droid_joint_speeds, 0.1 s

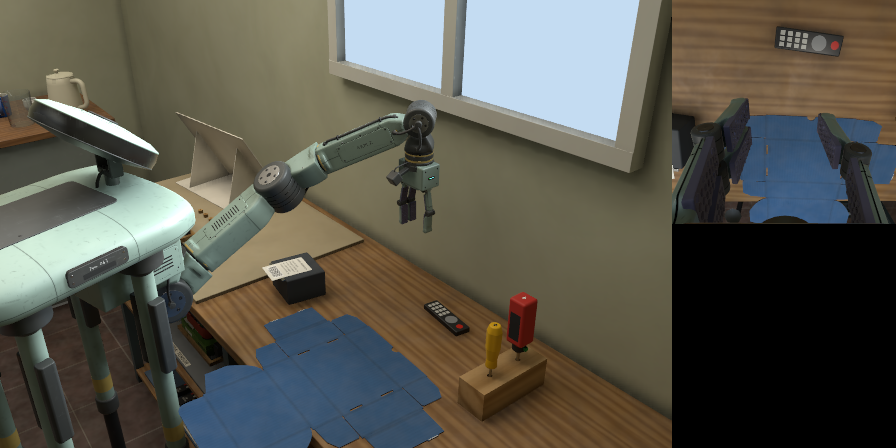R joints 19 124 90 39 -113 -115 -46, 673 -401 280, 0 0 -100, -29 -96 0, 57. Torso joints 561. Base. Camera -514 -1135 980, 69 57 -45, 62 -78 -3

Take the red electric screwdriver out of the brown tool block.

[-0.01, -0.01, 0.00, -0.01, 0.00, 0.00, 0.01, 0.52, 0.000, -0.007, -0.020, 0.00]
